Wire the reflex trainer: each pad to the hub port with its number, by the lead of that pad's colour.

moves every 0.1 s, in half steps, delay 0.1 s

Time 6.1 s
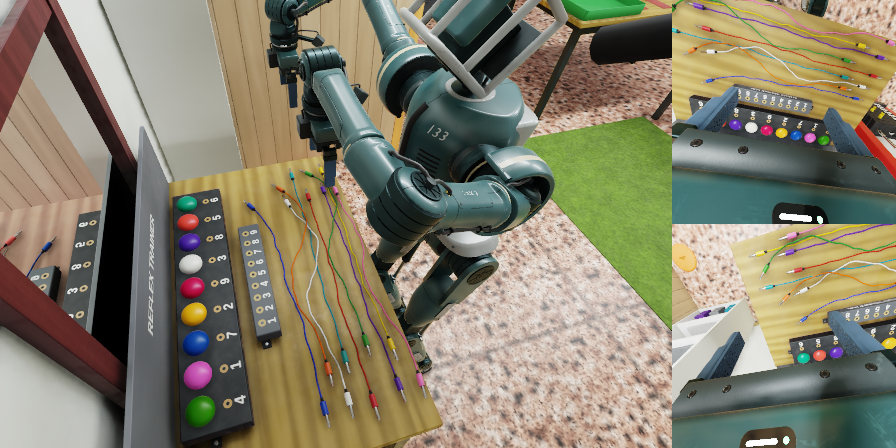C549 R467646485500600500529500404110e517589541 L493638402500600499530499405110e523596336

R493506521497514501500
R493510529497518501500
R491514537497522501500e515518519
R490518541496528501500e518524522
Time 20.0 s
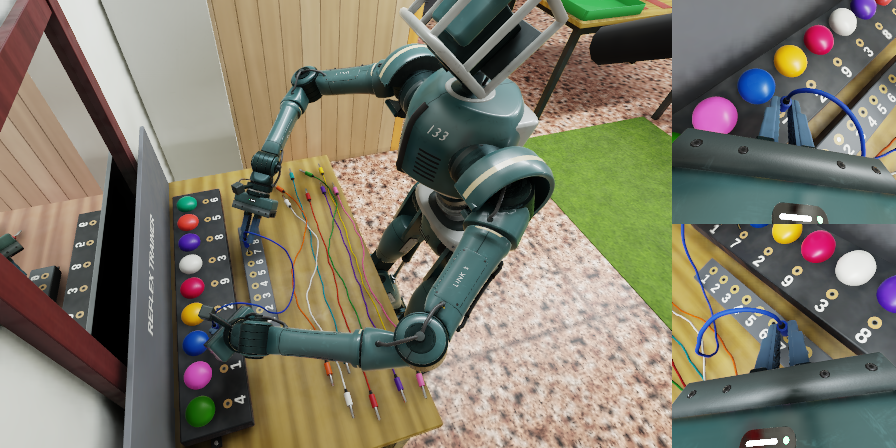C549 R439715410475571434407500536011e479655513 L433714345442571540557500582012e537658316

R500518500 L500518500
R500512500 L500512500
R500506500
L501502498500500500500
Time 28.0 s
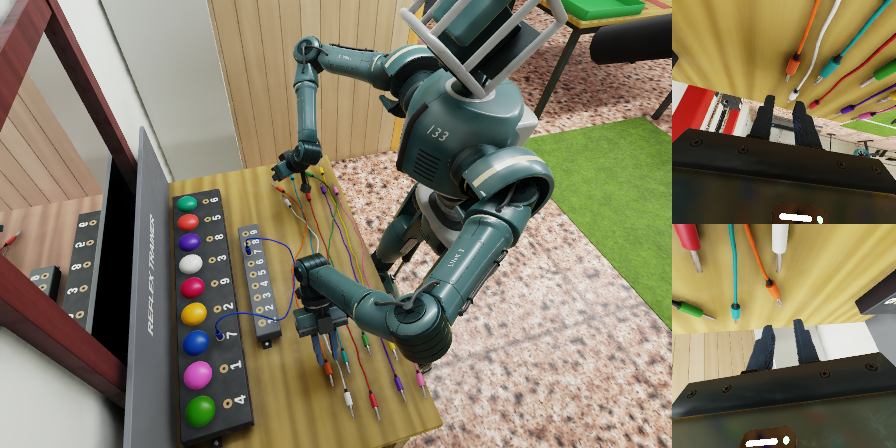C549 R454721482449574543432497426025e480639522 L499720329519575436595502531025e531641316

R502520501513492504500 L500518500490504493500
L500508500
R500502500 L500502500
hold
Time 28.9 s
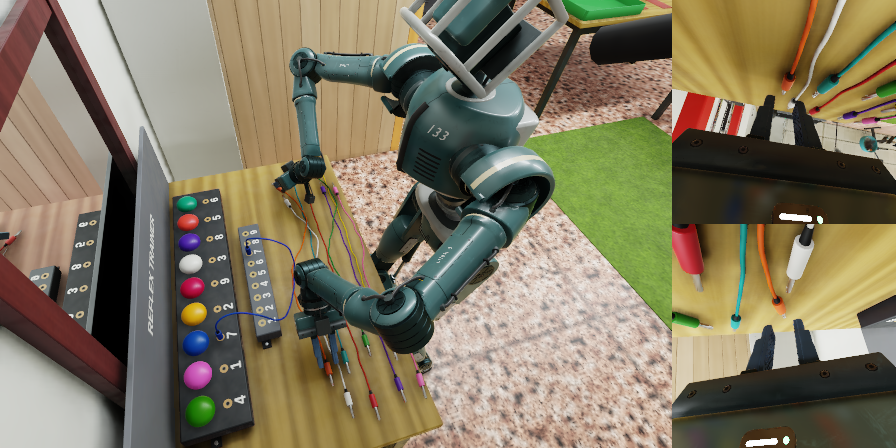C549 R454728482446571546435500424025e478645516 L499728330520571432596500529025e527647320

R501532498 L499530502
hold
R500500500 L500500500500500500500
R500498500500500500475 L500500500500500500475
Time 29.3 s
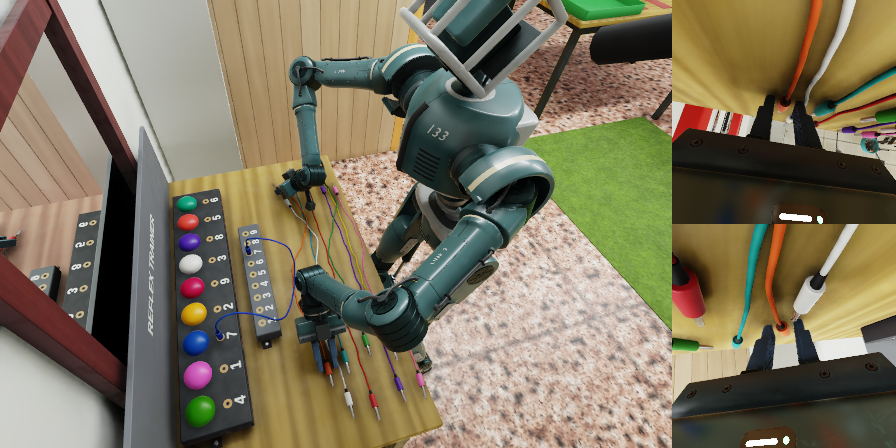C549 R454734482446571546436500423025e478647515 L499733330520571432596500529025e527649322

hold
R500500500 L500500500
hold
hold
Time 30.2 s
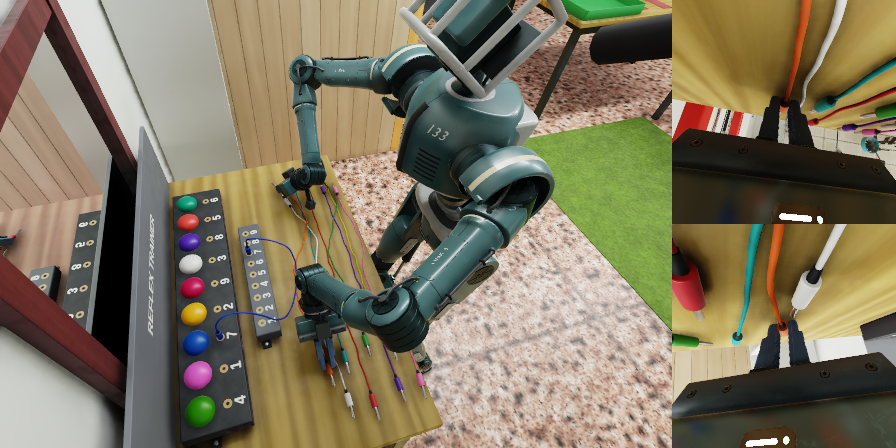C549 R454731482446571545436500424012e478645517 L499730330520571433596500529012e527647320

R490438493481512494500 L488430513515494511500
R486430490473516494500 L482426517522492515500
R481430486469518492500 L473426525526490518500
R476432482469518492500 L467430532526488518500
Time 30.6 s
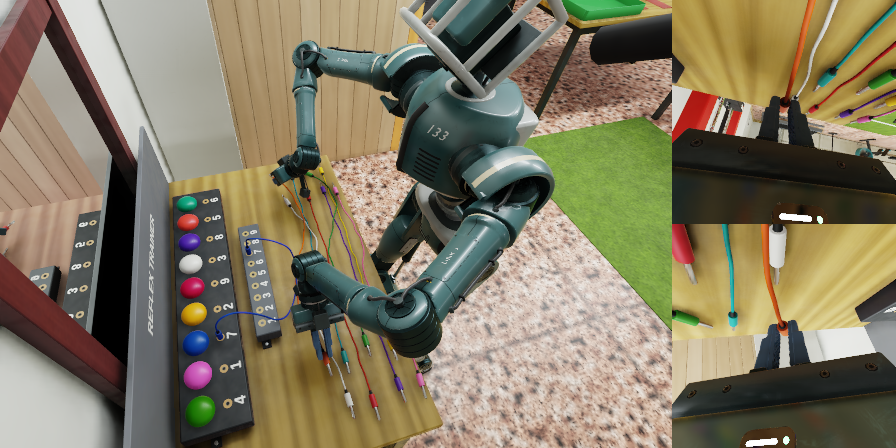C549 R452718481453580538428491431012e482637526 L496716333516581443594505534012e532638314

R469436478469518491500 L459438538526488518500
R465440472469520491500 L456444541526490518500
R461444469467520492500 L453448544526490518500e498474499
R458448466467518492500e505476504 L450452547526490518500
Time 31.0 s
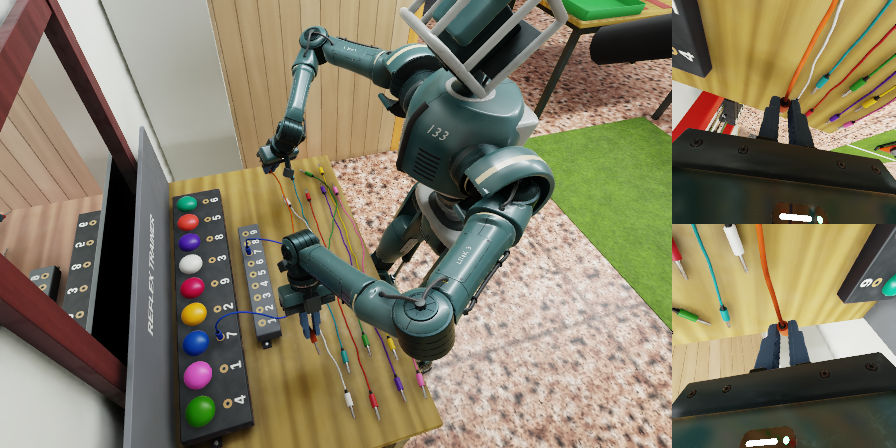C549 R445705475463590525418482445012e485631530 L487703341508591460590510542012e534632312

R454454465469518492500 L447458551526490518500
R452458460469518492500 L444462552526488518500
R450462457469520491500 L444468554526488518500
R448466459468520490500 L443472556526490518500
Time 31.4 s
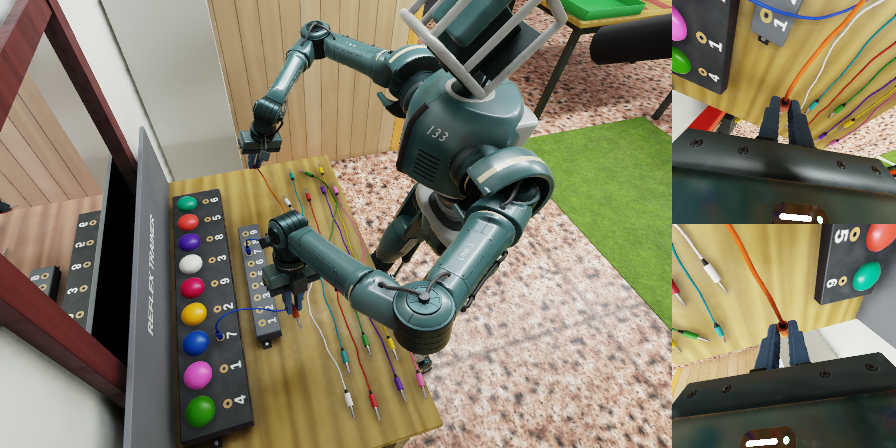C549 R436695468471595507411475462012e484628529 L476694351498598478585513552012e531630314

R446472458467518492500 L443476556526490518500
R447476456467518492500 L442478558528490519500
R445480454469520492500 L442484558528490519500
R443486453469520492500 L441488557526490518500
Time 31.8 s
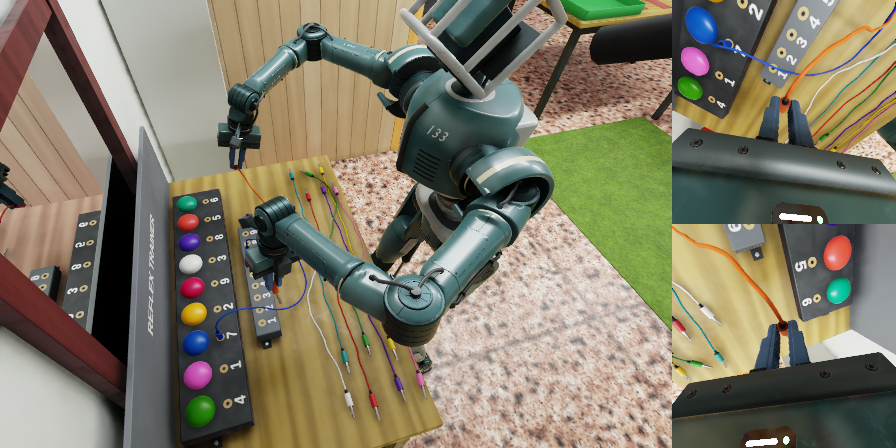C549 R426690460476597491406475479012e482629526 L465690362488599494579514559012e529631316

R443494453469518492500 L440492559525490520500
R441498453467518492500 L441496561525490520500
R443510453467520492500 L446506561526488518500
R447522456467520492500 L446514559528488519500
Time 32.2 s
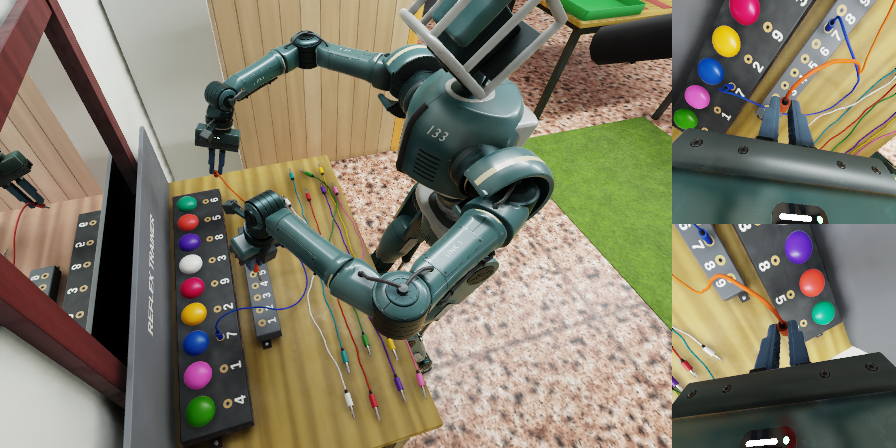C549 R412688449480593469402479500012e477633516 L451688376472595512572512568012e524636322

R455540463469520492500 L455532557528490519500
R465552470469520492500 L466548550525490520500
R479564481467518492500 L484564539525490520500
R488570490467518492500 L502574526525490520500e529556486
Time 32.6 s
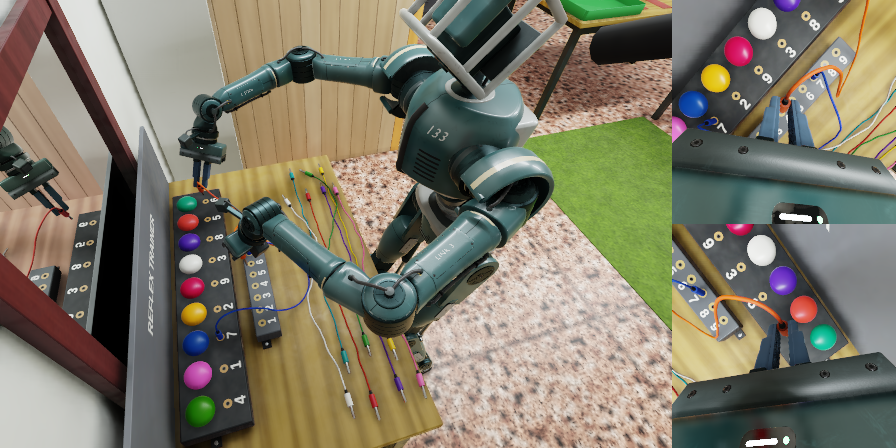C549 R403697442479585452403487518012e475643511 L443696387458587527565508575012e523646324

R495568496467520492500 L512572514526490518500
R499556497471520493500 L517562507526490518500
R500542500476514495500 L514546502521492515500
R500524500484510497500 L510528501514494509500
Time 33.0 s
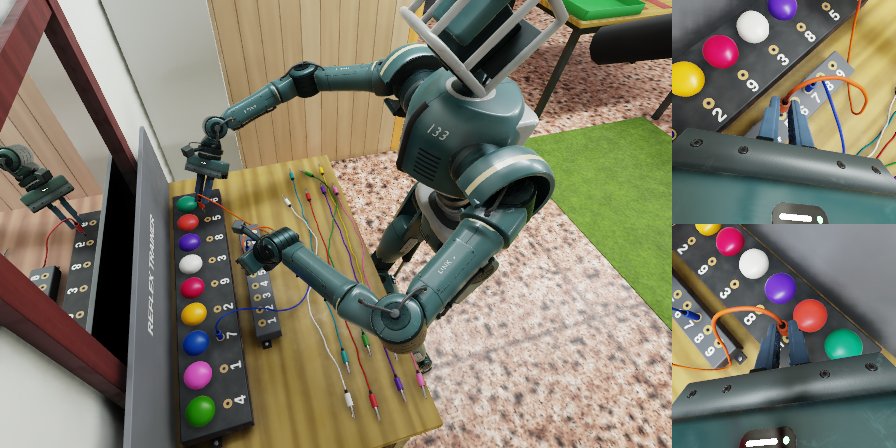C549 R402711441476574437406497533012e479653513 L445710390445574538559502581012e532657320

R500512500 L504512501
R500502500496502499500
hold
hold
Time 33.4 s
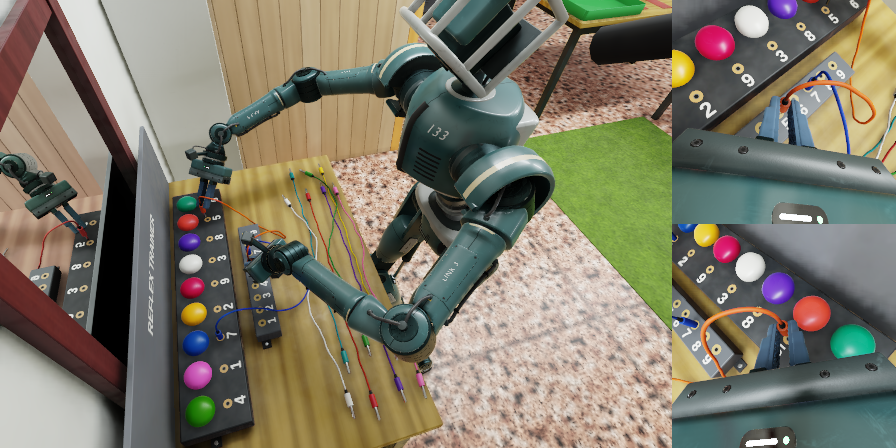C549 R402713441474570434407500536012e479655513 L446712390443571541557500582012e533659320

R500500500 L500500500499500502500
hold
hold
hold
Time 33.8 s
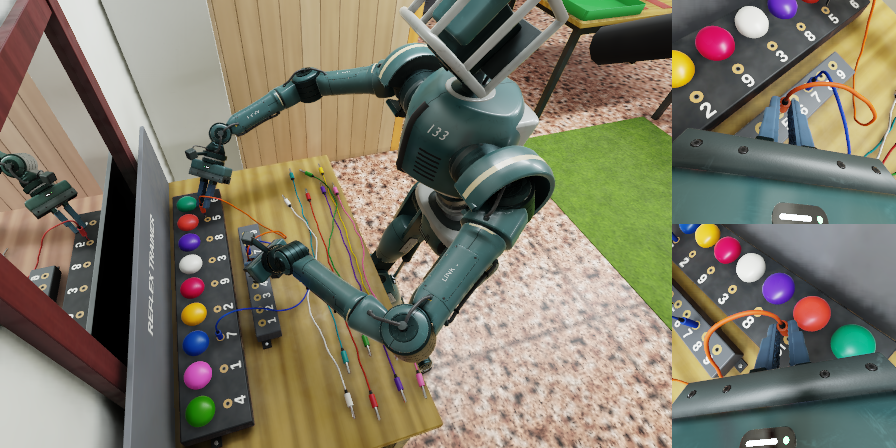C549 R402713441475571434407500536012e479655513 L446712390442571540557500582012e533659320

R502502501 L500502500
R504506501 L498506499
R503512503 L498512499
R501516503 L500516500
R500518500 L500518500
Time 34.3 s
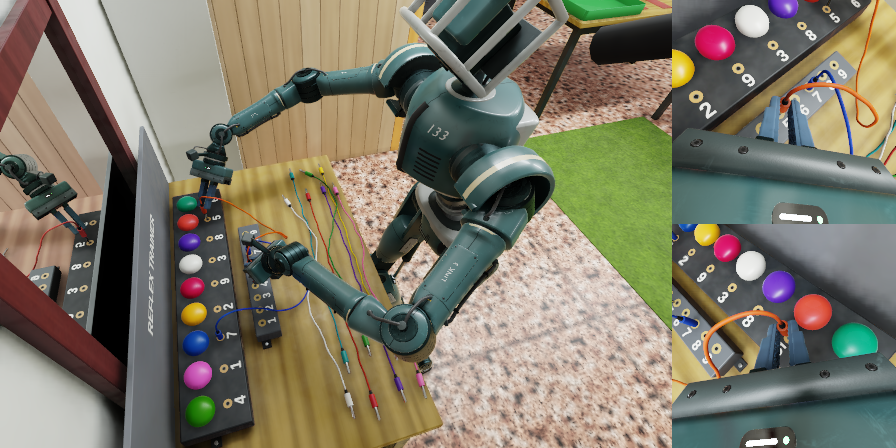C549 R403714441475571434407500536012e480655513 L446714390442571540557500582012e533660320

R501516498 L500516500
R500514500 L500518500
R501512498 L499512502
hold
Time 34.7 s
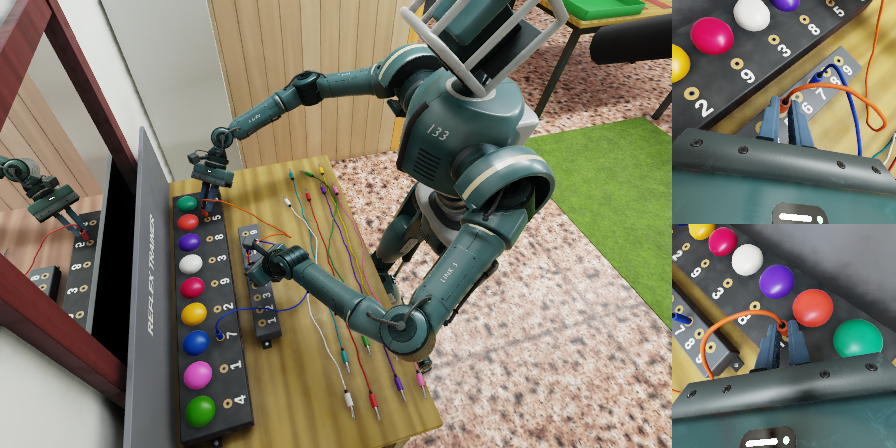C549 R403718442474571434407500536012e480657512 L446717390442571540557500582012e533662321

hold
L499508502
L499510502
L500512500
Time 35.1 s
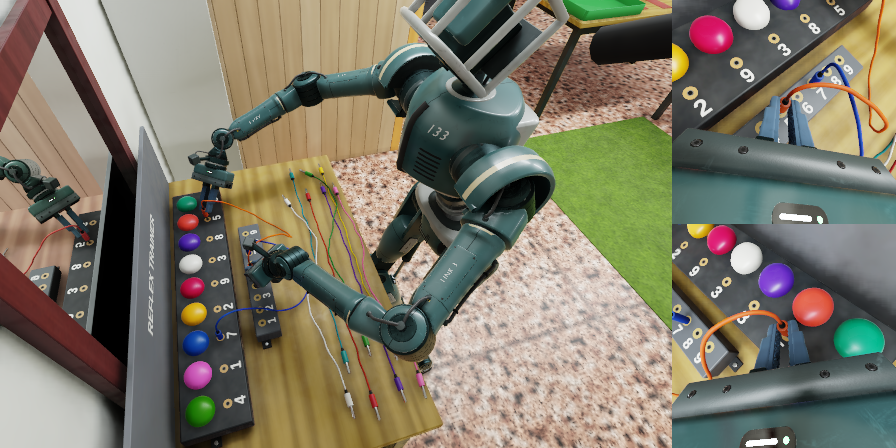C549 R403718442474571434407500536012e480657512 L446717390442571540557501582012e533662321

L500512500
L500512500
hold
hold
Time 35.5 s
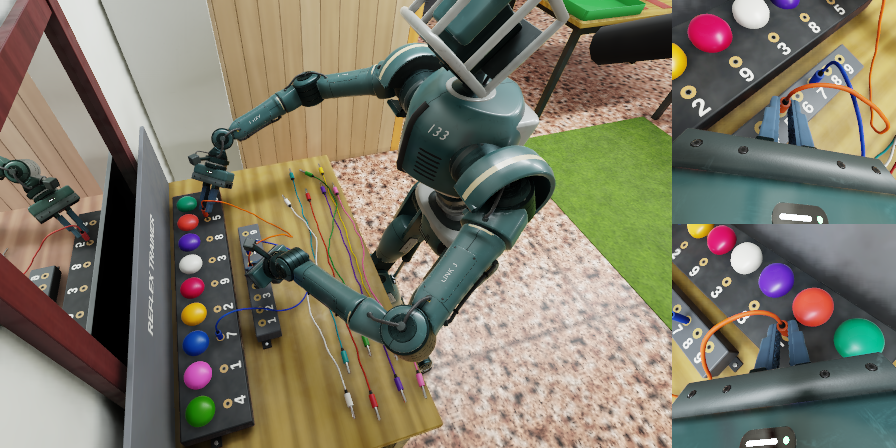C549 R403718442474571434407500536012e480657512 L446718390442570541557500582012e533662321

hold
R500506500 L500516500
R500508500 L503524499
R500514500 L503536497
R500518500 L503544497
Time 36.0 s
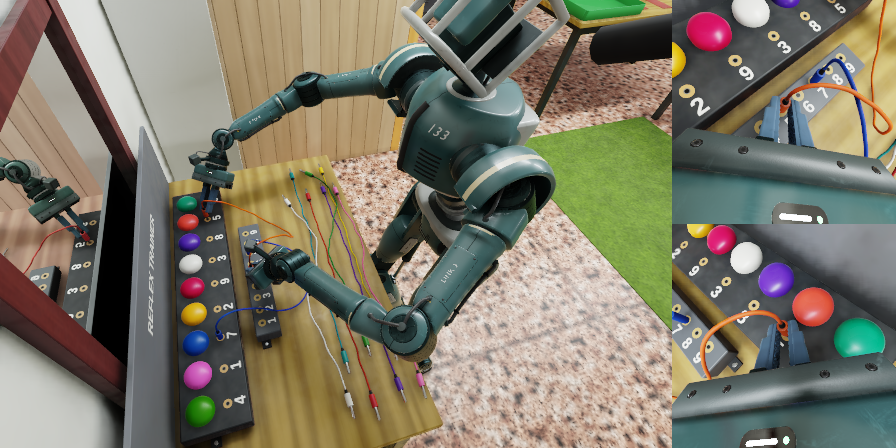C549 R403718442474570434407500536012e480658512 L446719390441569541558501582012e534663321

R500520500 L503550497
R500516500 L503548497
L505542497
hold
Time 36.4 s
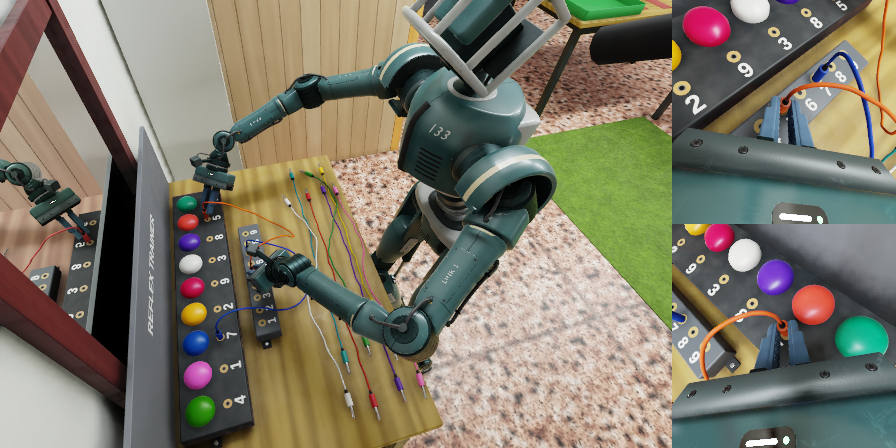C549 R403720442473570434407499537012e480659511 L446722390440568542558501582012e535665322

hold
R499516502 L503546497
R501524503
R501532503 L503540497
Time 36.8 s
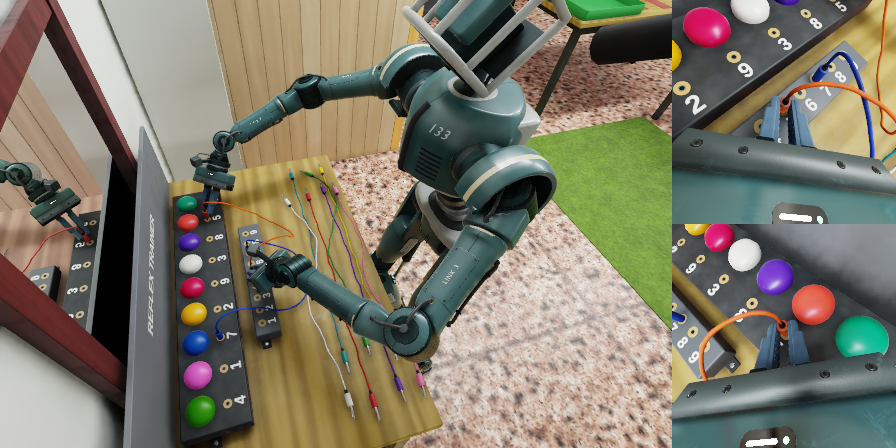C549 R403720442473570433407499536012e480659511 L446722390440568542558501582012e535665322

R501540504 L503532499
R501540504 L501524498e488494505
R501534504 L500516500
R501536504 L497512501
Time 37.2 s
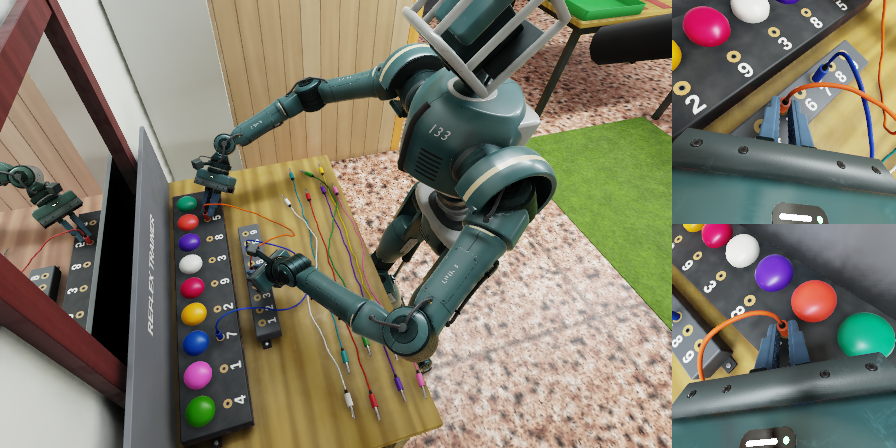C549 R403723442473569432407500536012e481661510 L446722390440569541558501582012e534664322

L497506501
hold
hold
R501540504 L497504501
L497502501
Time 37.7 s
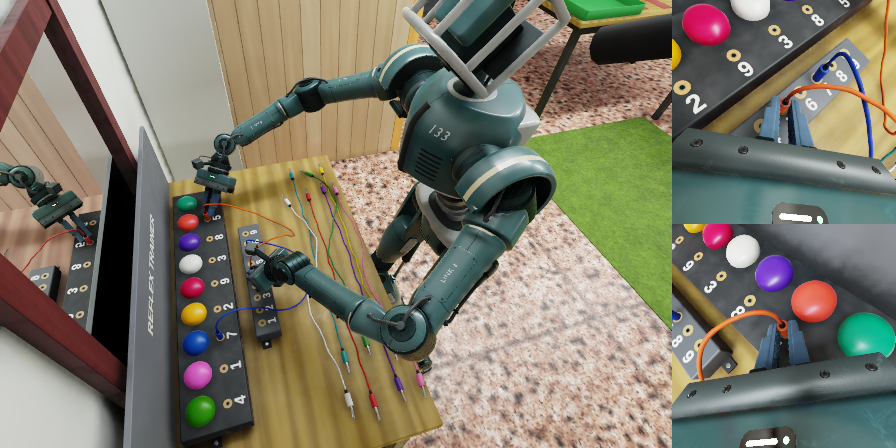C549 R403723442473568432407500536012e481662510 L446722390441570540557501582012e533664322

R501530503 L497500501
R499518502 L497498501
R500508500
R499500497
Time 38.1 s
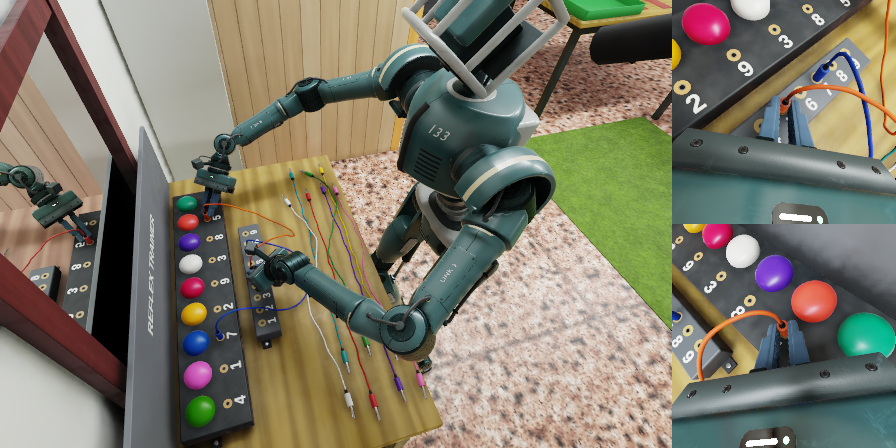C549 R403723442474569432407500536012e481661511 L446722390442571540557500582012e533664322

R499498497
hold
hold
R499498497500500500510 L497496501500500500510
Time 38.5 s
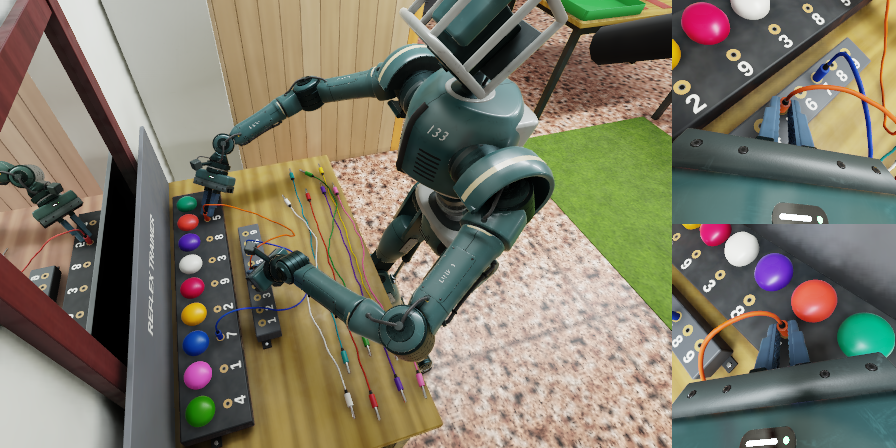C549 R403723442474571434407500536012e480660510 L446722390442571540557500582012e533663322

R499498497500500500509 L497496501500500500509
L500500500
hold
R501498504 L503498497
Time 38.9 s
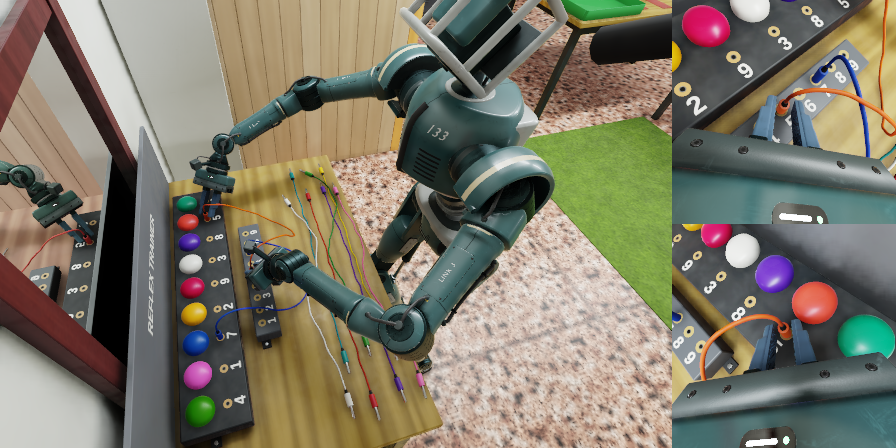C549 R403722441474570434407500536021e480660510 L446721390442571540557500582021e533663322

R502492507 L506490494
R505480512504498501500 L514476488499500497500
R511468520508496500500 L525460480494502494500
R515458528516492501500e497454530 L534448471486506490500
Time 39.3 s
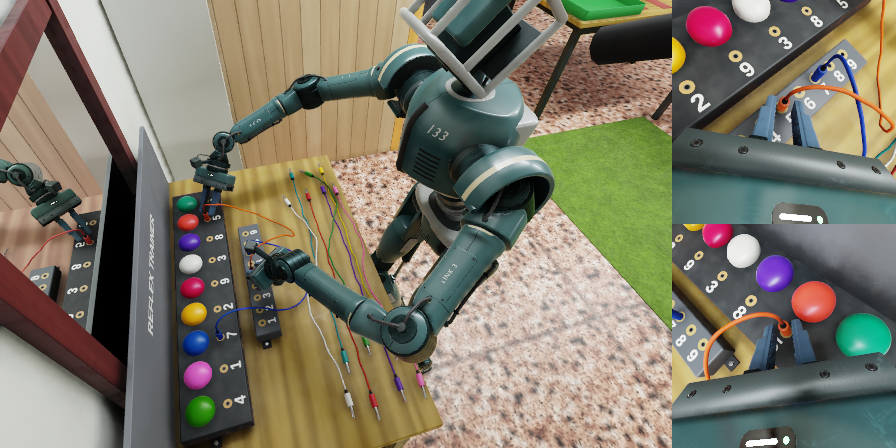C549 R403719443475572435406499535021e480657514 L448718389443572540557500582021e535660319

R522452532527488502500e493440529 L542442461479510485500
R526446531532484504500 L546444453474512482500
R534448532536484505500 L550448446473512479500
R539452529536484505504 L553454443471510478504
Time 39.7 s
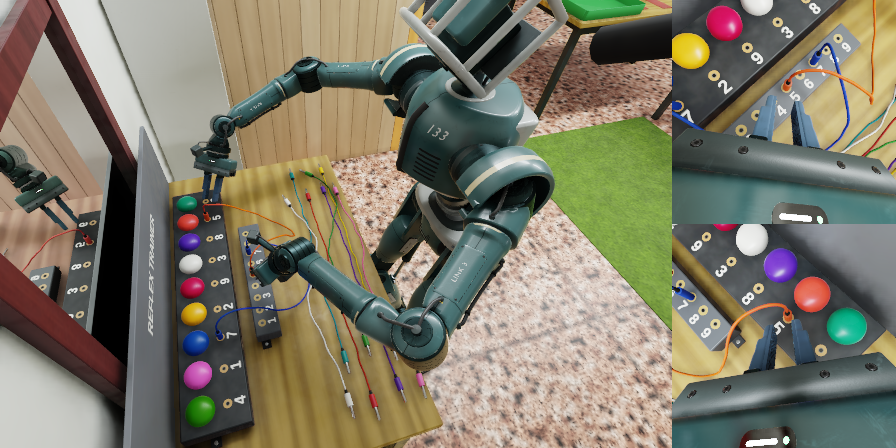C549 R408709449479582447404492526021e480645520 L457706380454583531563506577021e537648312

R544456526536484505500 L555460437471510478500
R549460526535484502500 L554468433471512478500
R553464525535484502500 L555476431473512479500e520456481
R556470523535484502500 L555482431473512479500
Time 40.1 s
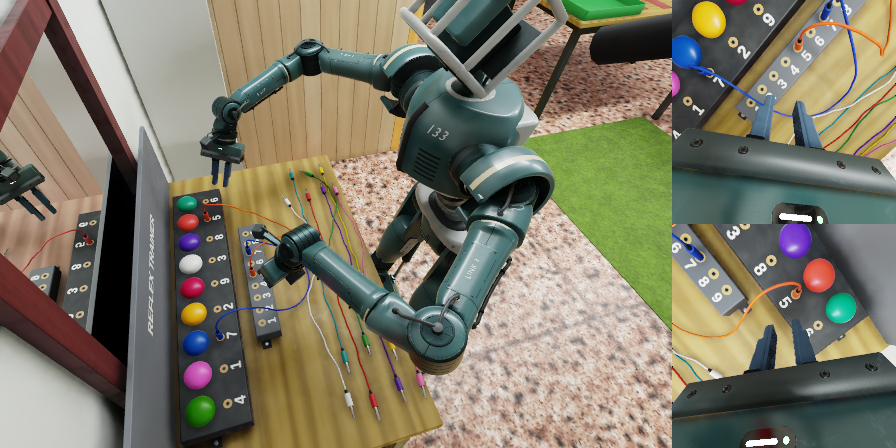C549 R418700455481593468402484512021e481636524 L468698367469594516570511570025e541639308

R561478521536484505500 L555484429471510478500
R563486520536484505500 L556490427471510478500
R565492520535484502500 L556494427471512478500
R565498520535484502500 L556502427471512478500
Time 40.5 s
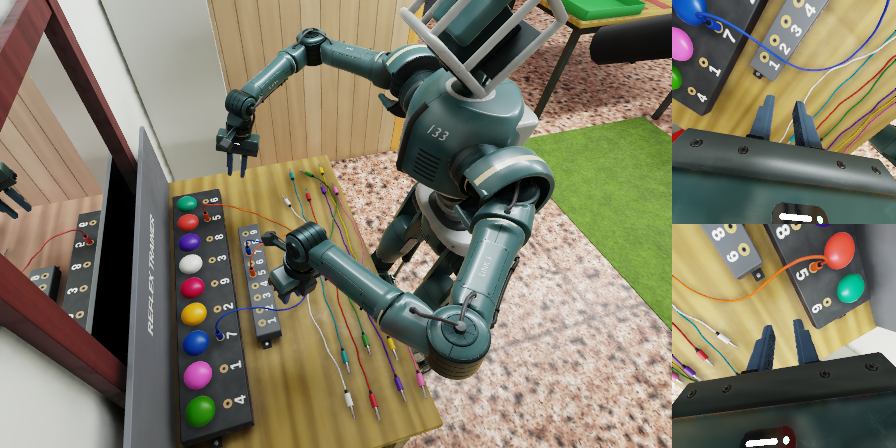C549 R431695459480598490402480496025e482631526 L480695352483599499577514562025e546633304

R566506518534484504500 L556506427471510478500
R566514516534484504500 L556510427473510479500
R562522517535484502500e489492482 L553514429472510481500
R560530516535484502500 L553520431470510480500
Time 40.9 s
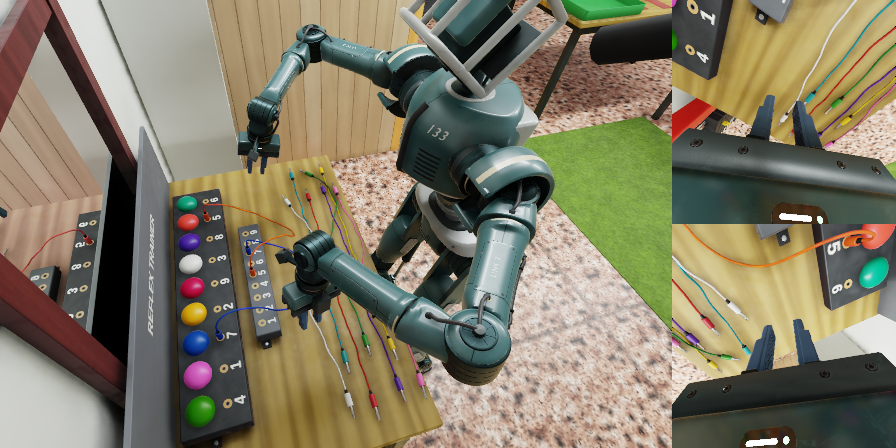C549 R444697462478597512404480479025e481629524 L491696337497598480584513553025e552632302

R556536515535486502500 L551526430471512478500
R550544513535484502500 L550536432473512479500
R543552511536484505500 L549544436473510479500e509506497
R535558509534484504500 L545554443470510480500
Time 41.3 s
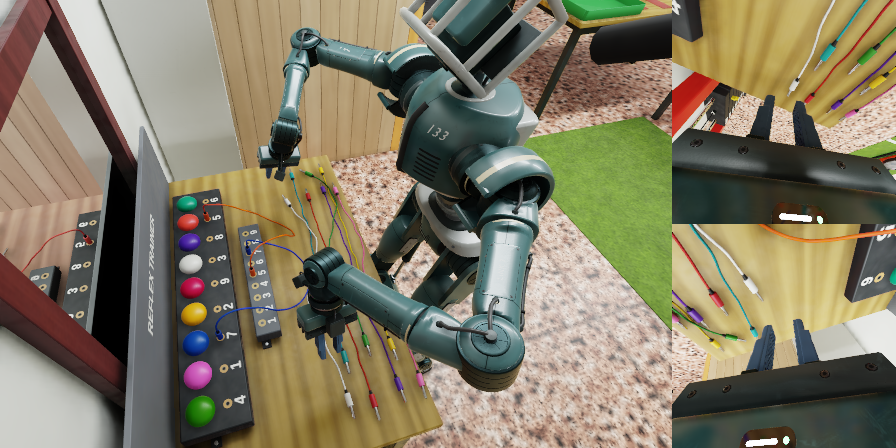C549 R455705466473590533408486464025e477632516 L502702323509591461590510543025e555633301

R527562506534484504500 L538564451470510480500
R519562506535484502500 L530570463473510479500
R511558504535484502500 L518568474473512479500
R506546502529488503500 L509556486476510482500
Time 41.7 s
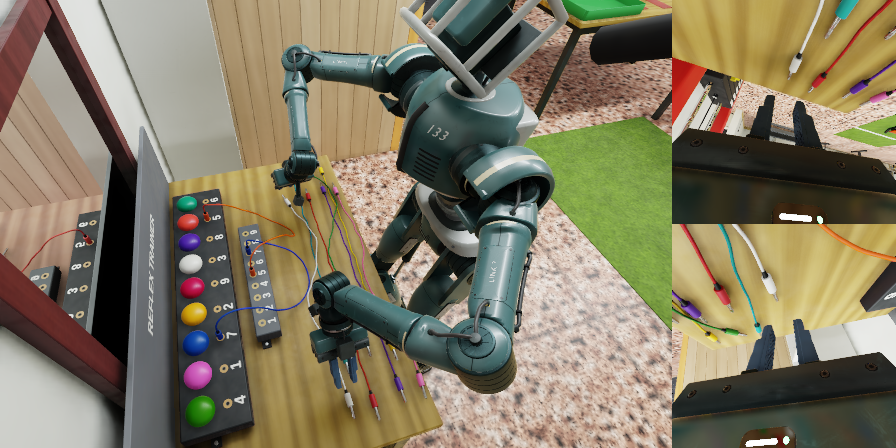C549 R461716467467580549413493452025e473637506 L509714314517581444593505536025e552637302

R504530501520490502500 L504540495483508488500
R502516501512494502500 L502522501489504495500
R501506498506498502500
hold
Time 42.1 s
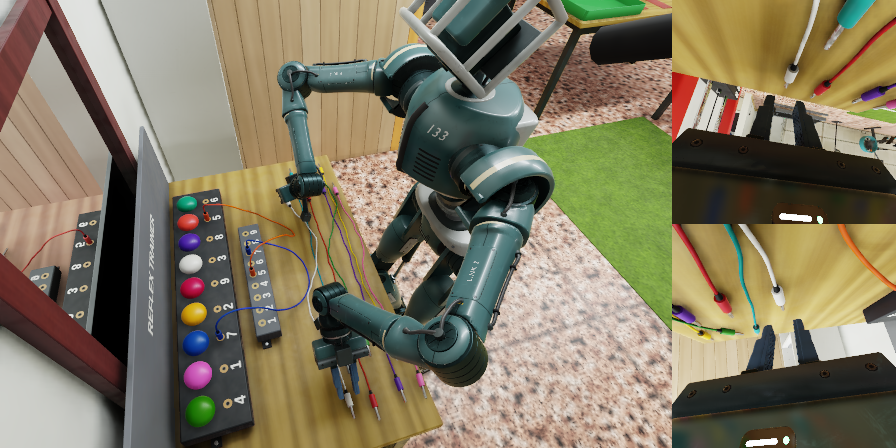C549 R461723467461571559416500445025e471643497 L511723312521571433595501530025e545643306

R500500500
hold
hold
R501520498500502500500 L499520502
R501540496500504500500 L501540503501498498500
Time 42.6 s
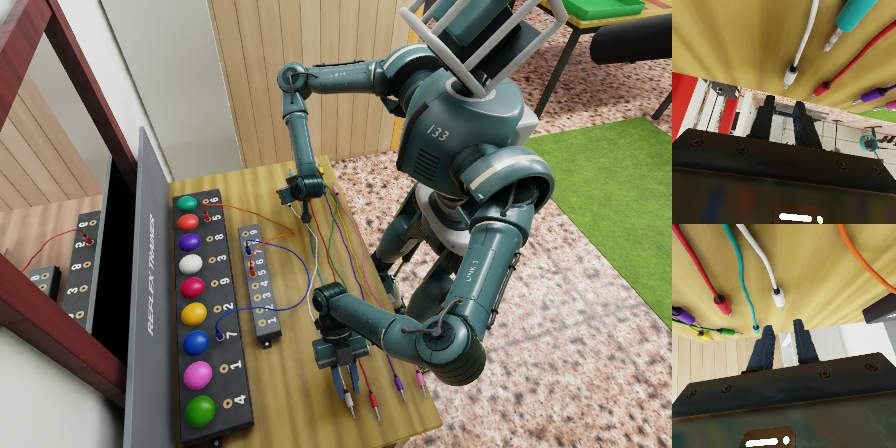C549 R461723467461570559416500445025e471644496 L511723312521571432595501530025e544644307

R501552496499506497500 L501550503
R501548496498506499500 L499546502
R502530501 L499528502
R502512501 L502510501
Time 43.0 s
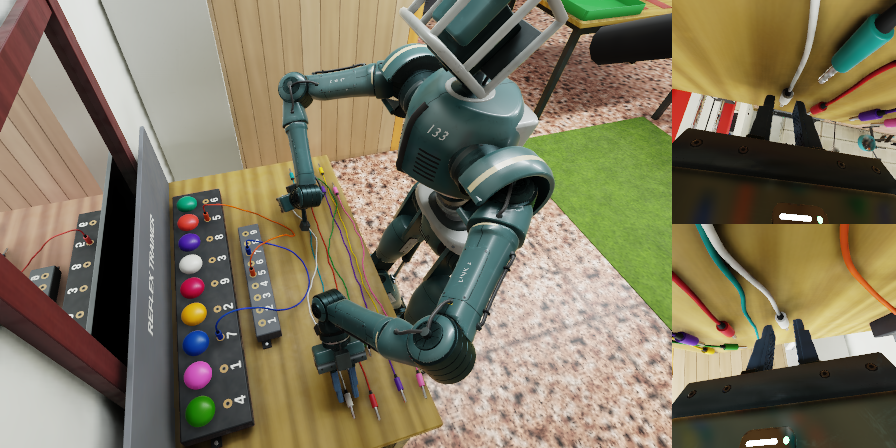C549 R462732467464571561414500448025e472649493 L511731313522571433595500531025e542648309

L500500500
R500500500500500500475 L500500500502500501475
hold
L500500500
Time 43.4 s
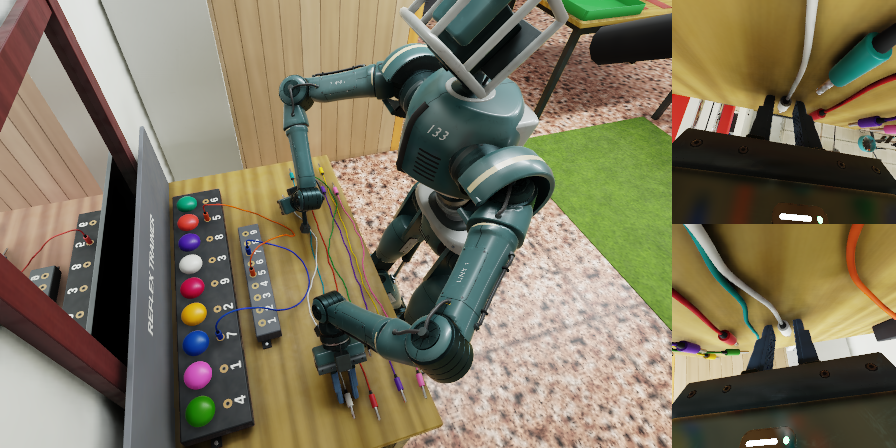C549 R462734467464571561414500449020e472650493 L511733313522571433595500531021e542649309

hold
hold
hold
R498490499 L500490500
R499478497 L500478500
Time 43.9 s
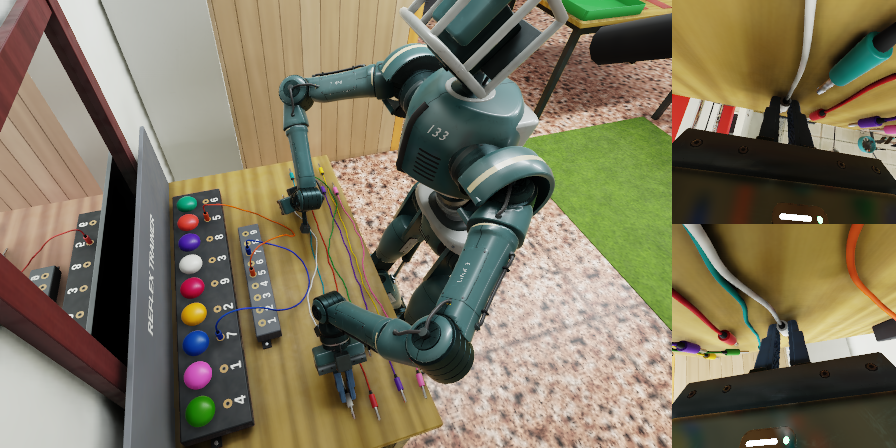C549 R462733467463571561414500449012e472650493 L511732313522571433595500531012e542648309

R497460497494502498500 L495458503503498503500
R495444494488506498500 L491440508508496507500
R489428488478510497500 L481424515517494512500
R484420478471512497500 L475420521524490516500
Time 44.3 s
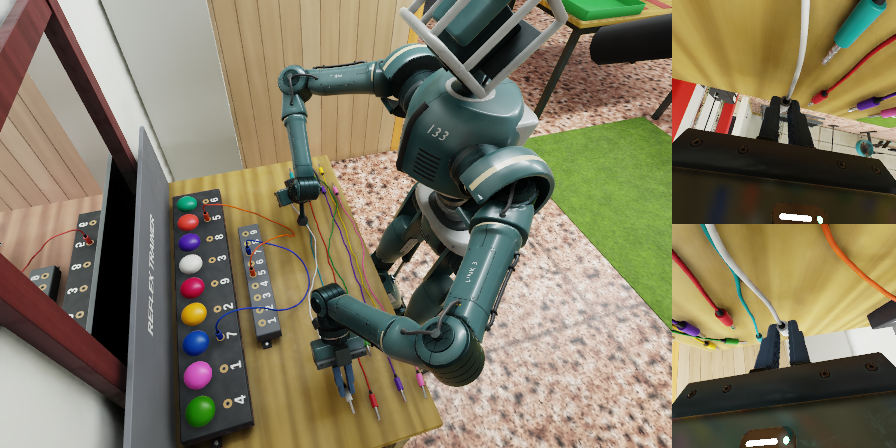C549 R460722465467576555412496452012e472643499 L509721314520576438594502533012e546642305

R476422470468514496500 L463422531528488519500
R472426462466516496500 L455428536527488521500
R466432456466516496500 L450436541527490521500e503468497
R463438451465516498500e504468516 L446442546528490519500
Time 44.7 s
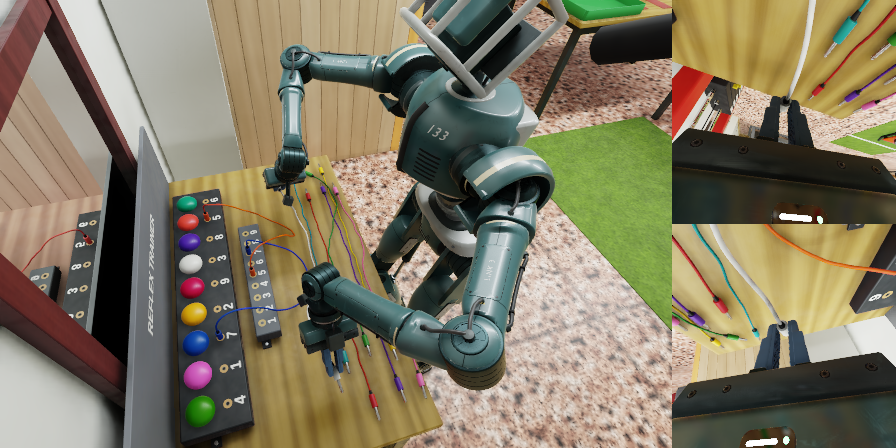C549 R455706457474589538408488464012e473634507 L500706322512589456590509542012e550634303

R460446446465516498500 L442448551528490519500
R455452442465514498500 L438454552527488521500
R454458440466514496500 L435462553527488521500
R453462435466514496500 L435466555527490521500
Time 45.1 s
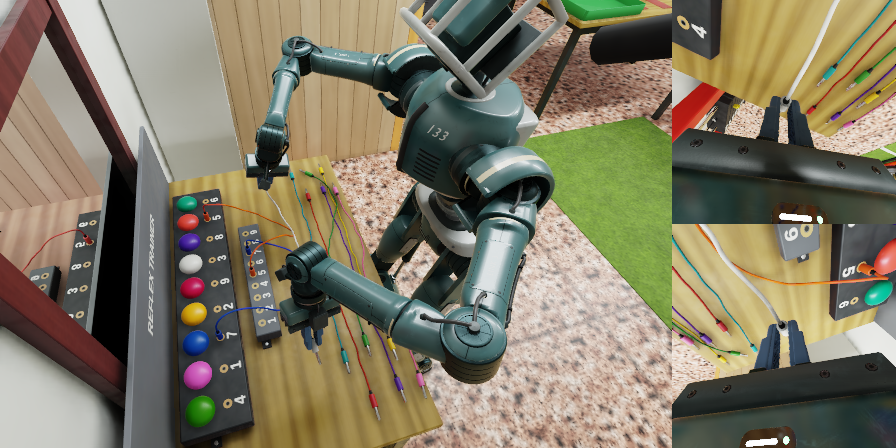C549 R447697447478595520404483476012e473630508 L489697331503596473586512550012e548632303

R452468433465516498500 L434470557527490521500
R450472432465516498500 L434474557529488522500
R450476432465514498500 L434478559530488520500
R448480432465514498500 L432482558527490521500
